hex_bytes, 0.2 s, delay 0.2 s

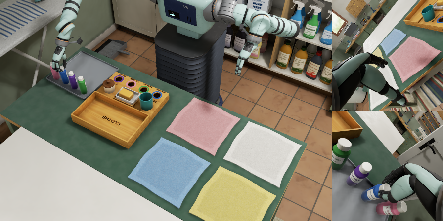R -533 1231 1399, 0 100 0, -52 0 -86, 15, tips 13 24 104, 18 52 105, 3 53 105. L 313 1097 1245, 0 100 0, 53 0 85, 81, tips 13 10 103, 18 -89 104, 3 -89 105. Base. Camera 1333, -1 74 67, 100 2 0

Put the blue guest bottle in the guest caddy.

7FF7F47B1800800800FEC800800800800800800800800800800800800800800800000800800800800800800800800800800800800
